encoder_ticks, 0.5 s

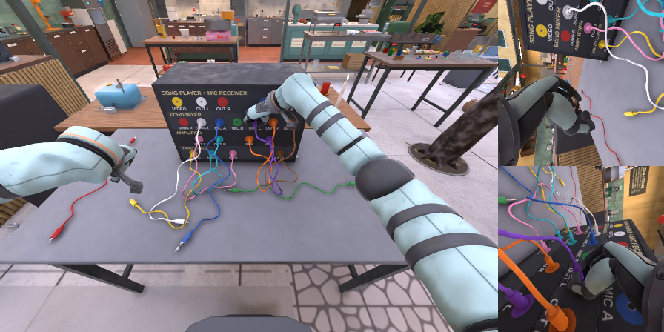R joints 84 25 -33 56 95 -75 -45, 700 -18 203, 53 5 -85, 0 100 5, 3, tips 19 27 91, 16 49 92, 5 38 52. L joints 67 84 -47 134 87 -121 91, 472 335 198, 7 53 -84, -100 3 -6, 14, tips 14 -21 90, 14 -58 92, 5 -36 62. Torso joints 199. Base. Head 0 35. Camera 171 2 521, 70 0 -71, 0 -100 0
2999,2338,1669,2691,3132,1191,1540,3,19,27,91,16,49,92,5,38,52,2813,3004,1509,3572,3043,677,3085,14,14,-21,90,14,-58,92,5,-36,62,199,0,0,2048,2048,2445

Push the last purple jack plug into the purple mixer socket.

3017,2322,1677,2629,3137,1197,1500,0,19,51,75,20,27,75,5,38,52,2814,2997,1506,3563,3040,677,3080,14,15,-21,91,14,-58,92,5,-37,61,199,0,0,2048,2047,2445
